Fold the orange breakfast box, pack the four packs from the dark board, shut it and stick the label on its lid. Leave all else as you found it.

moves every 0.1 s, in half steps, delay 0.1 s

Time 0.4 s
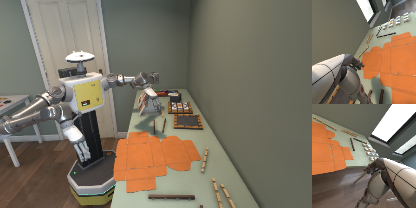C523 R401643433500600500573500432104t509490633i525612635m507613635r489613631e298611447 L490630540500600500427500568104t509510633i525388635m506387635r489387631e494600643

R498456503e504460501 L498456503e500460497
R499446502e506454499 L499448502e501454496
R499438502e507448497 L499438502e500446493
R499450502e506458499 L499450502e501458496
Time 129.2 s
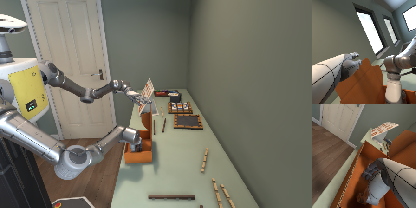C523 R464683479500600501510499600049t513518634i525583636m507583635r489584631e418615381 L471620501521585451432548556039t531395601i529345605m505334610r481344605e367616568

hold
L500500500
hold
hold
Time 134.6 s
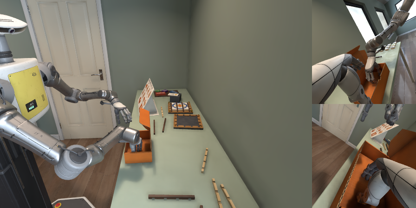C523 R464683479500600500510500600048t514520634i525583636m506584636r489584631e419615380 L440645514519590462433540562104t509510633i525387635m506387635r489387631e332617575

R496424499
R494396498t500499500m500499499 L499498494502500501500
R496396488500502500500m500498499 L517506483509502504500
R502416470 L545518468520504509500
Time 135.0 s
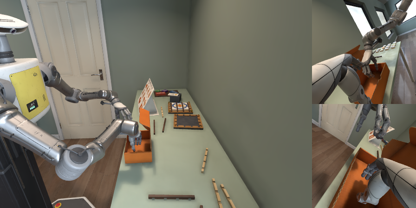C523 R463668479500600500511500599049t513519634i525583636m507584636r489584631e421612377 L441646514518591463433539563104t509510633i525387635m506387635r489387631e333617575

R513444440502504501500 L575532450534506514500
R519464411502504501500 L591542437542506517500
R522476383504506501500 L589546436542506517500
R522480369504506501500 L576550444537504514500
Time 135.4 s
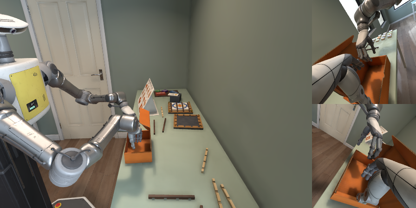C523 R467656462501600502514498599049t513519634i525583636m507583635r489584631e422606360 L458655503505599487433513573104t509510633i525387635m506387635r489387631e362620567

R523484364504506501500 L548564463526504508500
R529484366503506500500 L524582480514502505500e533524450
R546492376503506500500 L506594495
R564502389503508500500 L498596499
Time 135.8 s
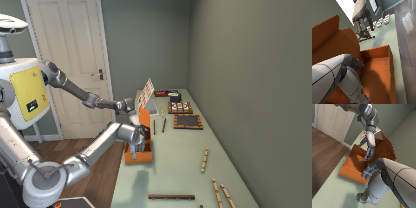C523 R472654438501600504518496598049t513519634i525583636m507583635r489584631e417602343 L465668498499600499434500575104t509510633i525387635m506387635r489387631e372622559

R578510403502508501500 L496580502501500498500
R580514415502508501500 L496560502
R569512434500508500500 L497542500
R548508453501506498500 L497530500
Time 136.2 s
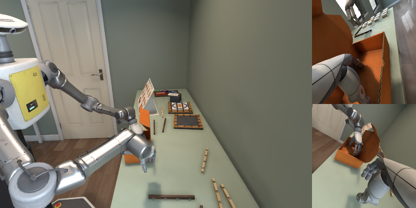C523 R489656417501600506524494597049t513519634i525583636m507583635r489584631e416596336 L466683498500600500434500575104t509510633i525387635m507388635r489387631e370627553

R523502477 L494520501
R507500493
Lm500498501
Lm500498502
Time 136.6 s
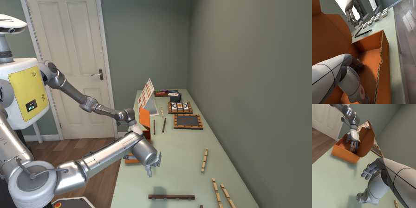C523 R492657414502600507525493597049t513519634i525583636m507583635r489584631e417595337 L466684498502600499434502575104t509510633i525387635m506388634r489387631e370627553

hold
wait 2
R500500500 Lm500497502
hold
Lm499496502
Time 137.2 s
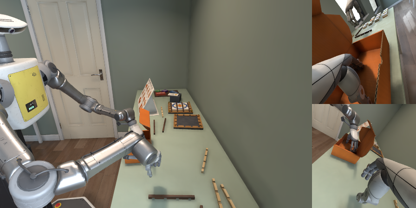C523 R493657414502600507525493597049t513519634i525583636m507583635r489584631e417595337 L466684498503600498434503575104t509510633i525387635m507389635r489387631e369627553

Rt501507500i501508500m500503501 Lm499496501
Rt504526500i502526498m500521503r499509501 Lt500499500
Rt510553491i503550486m499549498r498527501 Lm499495501
Rt514571472i502553477m499565483r495556487 Lt500498500
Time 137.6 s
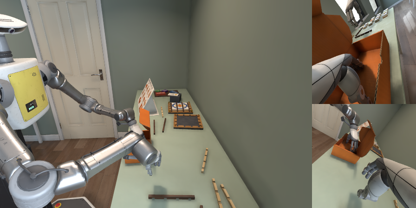C523 R493657414502600507525493597049t518545634i527613632m506609639r488596633e417595337 L466684498503600498434503575104t509510633i525387635m507388636r489387631e369627553

Rt513559467i502541473m498550478r494557476 Lt500497500m499495500
Rt507531478i501520483r495539476 Lt501496500
Rt502509492i501509491m499511490r497516486 Lt501496501m499495500
Rt501505495m500508493r499505494
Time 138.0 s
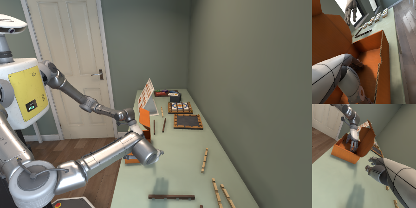C523 R493657414502600507525493597039t529601605i529654606m505659616r482655608e417595337 L466684499503600499434503575104t509509632i525387635m507387635r489387631e369627553

Rm500506494
Lm499495501
hold
Rm500501499
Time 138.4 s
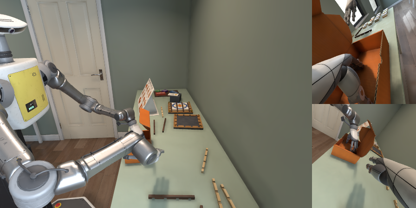C523 R493657414502600507525493597039t530605601i529655605m505665610r481656606e417595337 L466684499503600499434503575104t509509632i525387635m507388635r489387631e369627553

hold
hold
hold
hold
hold
hold
Lm499494501
hold
Lm499494500
hold
hold
hold
hold
hold
hold
Lm498494500
hold
hold
hold
hold
Lm499494501
hold
hold
hold
hold
Lm499493500
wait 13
Lm498493500
hold
hold
hold
hold
hold
hold
Lm499493500
hold
hold
hold
hold
hold
hold
hold
hold
hold
Lm499492500
hold
hold
hold
hold
hold
hold
hold
hold
hold
Lm498492499
hold
hold
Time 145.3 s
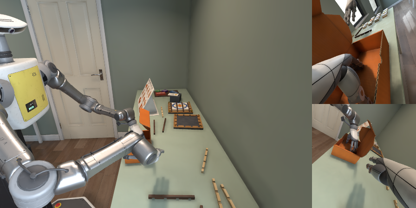C523 R493657414502600507525493597040t530605601i529655605m505666610r481656606e417595337 L466684499502600499434502575104t509509633i525387635m506384635r489387631e370627553

Lm499497500
Lm500500501
Lm500501502
Lm500503502
Lm500504502
Lm501505502
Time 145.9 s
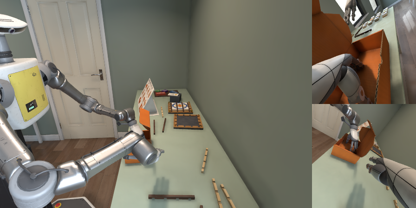C523 R493657414502600507525493597040t530605601i529655605m505666610r481656606e417595337 L466684498502600499434502575104t509510632i525387635m506382634r489387631e370627553

Lm501506502
Lm501507502
Lm501508502
Lm501509502
Lm501510503
Lm501511503
hold
Lm501512503
Lm501513503
Lm501514503
Lm501514502
Lm501515502
Lm501516502
hold
Lm501517502
hold
Lm501517502
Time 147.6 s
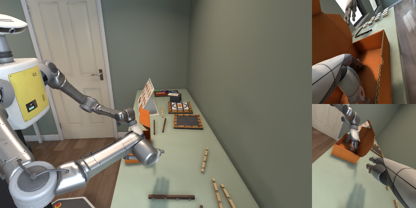C523 R493657414502600507525493597040t530605601i529655605m505666610r481656606e417595337 L466684498503600499434503575104t509510632i525387635m507386635r489387631e370627553

hold
R502500518 Lm501514503
R503498544
R502498560
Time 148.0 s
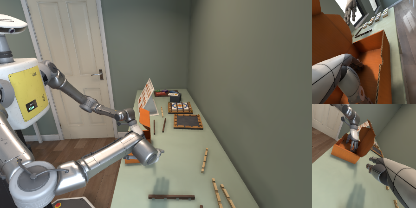C523 R493657416502600507525493596040t530605601i529655605m505666610r481656606e418596339 L466684498503600499434503575104t509509632i525387635m507390635r489387631e370627553

R494500557 Lm500511502
R475500539 Lm500510502
R452500520
R431500507 Lm500509502
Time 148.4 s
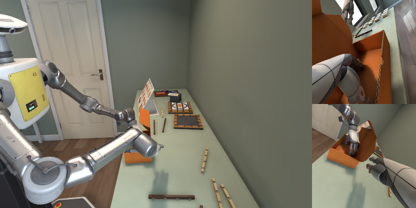C523 R491657426502600506525493597040t530605601i529655605m505666610r481656606e420597343 L466684498503600498434503575104t509509633i525387635m507390636r489387631e370627553

R415500509i500501498e466512461
R413498519 Lm500508502
R415498530i503501498
R426502546 Lm499507502
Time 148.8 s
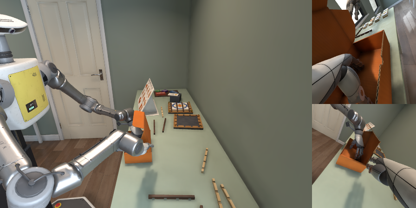C523 R476657428502600506526493596039t530605601i524654605m505666610r481656606e413600335 L466684498503600498434503575104t509509633i525387635m507390636r489387631e370627553

R438506564i505501500 Lm499505502
R461504575i506500500 Lm499505502
R485500580i502499501m503501499 Lm499504502
R510496573i500499500 Lm499503502
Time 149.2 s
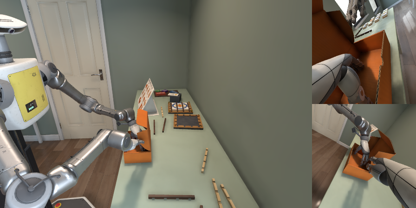C523 R464657441502600507526493596039t530605601i530655605m503665611r481656606e411608341 L466684498503600498434503575103t509508633i525387635m507391636r489387631e370627553

R527496558i499500500m502502498
R539496542 Lm499502501
R544498528
R529498518m499499501r499502498 Lm498501501
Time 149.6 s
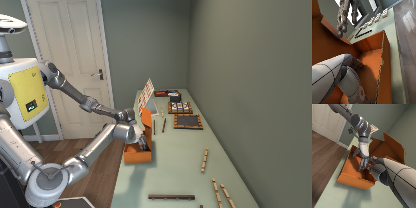C523 R469657452502600507525493596040t530605601i529655605m505666609r482655607e417607351 L466684498503600498434503575103t509508633i525387635m507390636r489387631e370627553

R506498509r498502498
R473500500500502500500 Lm498500502
R443500491r498502498
R417492485496512502500 Lm498499502
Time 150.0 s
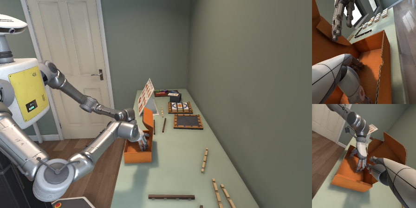C523 R470657453502600507525493596039t530605601i529655605m504665610r481656606e417607352 L466684498503600499434503575103t509508633i525387635m507390635r489387631e370627553

R403480485490526503500
R411474484489540505500 L495500504m498498501
R430472485492550504500r500499501 L495474504
R454476475495554504500r501499501 L499440502t500501500
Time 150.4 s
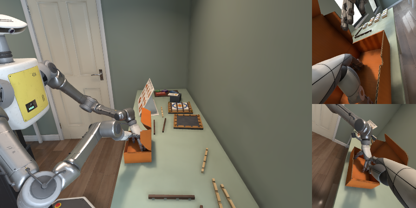C523 R452653450501600502541498591039t530605601i529655605m504665610r480658604e407615347 L465684498502600499434502575103t509507633i525387635m506388636r489387631e370627554

R469480461497554500500 L500408500t499503500m501500499
R478486431497550500500 L493398500
R480492400497546500500 L486402502500496500500t500502500
R483498375497542500500 L467418511500490500500
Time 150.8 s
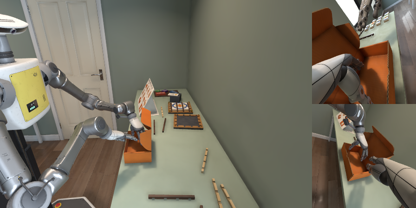C523 R445649440500600500574500567039t530605601i529655605m504665610r481657605e392624342 L465666499501600500434500575104t509510633i525387635m506388636r489387631e372622559

R483502368498540499500 L442440523500480503500
R483502368498538499500 L414454532499468502500e419514521
R482500370499536502500 L396460536499456502500e394526511
R484500388499530502500 L392468529500444500500e389538487
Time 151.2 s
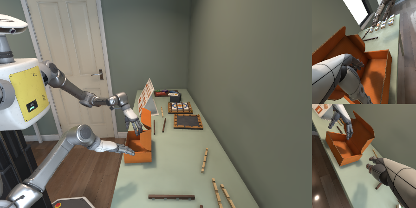C523 R442649413500600501590500544039t530605601i529655605m504665610r481657605e374621326 L452653504501600500422501562104t509510633i525387635m506388636r489387631e356624564

R488500413497524500500 L401480516502432501500
R495502445497514500500 L421490505502436501500
R500502476497506500500 L443496501500450503500
L466498500500468503500
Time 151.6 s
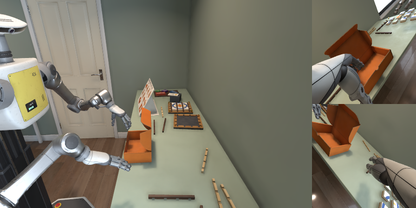C523 R439649398500600501595500531039t530605601i529655605m504665610r481657605e366618319 L435649507501600500404501528104t509510633i525387635m506388636r488387631e341631558

hold
L494502501
hold
hold
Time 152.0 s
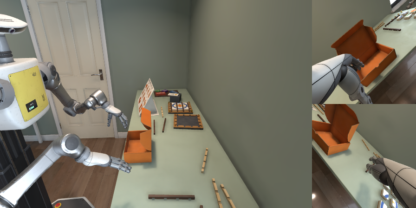C523 R440649398499600500595501530039t530605601i529655605m504665610r481657605e366618319 L431649507500600500401500514104t509510633i525387635m506388636r488387631e338634553

hold
hold
L496500499
hold
hold
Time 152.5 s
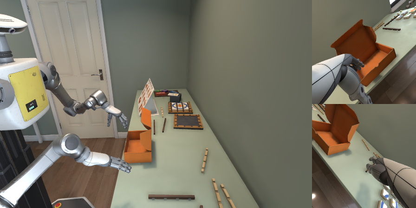C523 R440649398499600500595501530039t530605601i529655605m504665610r481657605e366618319 L431649507500600500401500514104t509510633i525387635m506388636r488387631e338634553

hold
Rt500499501
Rt497488512i499494507m501497503r500499501
Rt490456530i498484515m501486512r502492508
Rt484420534i497468525m502471520r504478518
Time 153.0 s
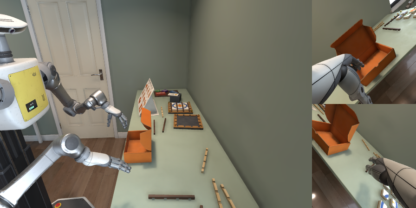C523 R440649398499600500595501530048t527590615i528648613m505660616r482654608e366618319 L431649507500600500401500514104t509510633i525387635m506388636r488387631e338634553

Rt483409520i497469520m501461518r506473519
Rt488428503m501463512r505467516
Rt494460495i499488505r503479508
Rr501488504
